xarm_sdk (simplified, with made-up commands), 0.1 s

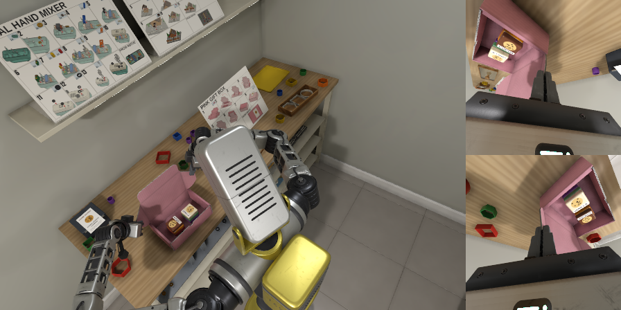R 535 -136 186, 25 31 -92, -83 55 -4, 2. L 534 159 160, 36 -51 -78, 85 53 4, 2. Base. Camera -178 262 1133, 50 -45 -74, -75 -66 -10
right.set_servo_cartesian([534.7, -136.4, 186.2, -177.3, 23.3, -122.3])
right.set_gripper_position(16)
left.set_servo_cartesian([534.3, 159.4, 159.5, 177.0, 38.5, 120.1])
left.set_gripper_position(18)
base.move(0.0, 0.0, 0.0)

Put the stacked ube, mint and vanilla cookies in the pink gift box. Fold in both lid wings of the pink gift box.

right.set_servo_cartesian([526.1, -131.6, 185.1, -177.0, 24.4, -131.1])
right.set_gripper_position(0)
left.set_servo_cartesian([525.2, 154.2, 158.0, 176.7, 39.2, 129.2])
left.set_gripper_position(0)
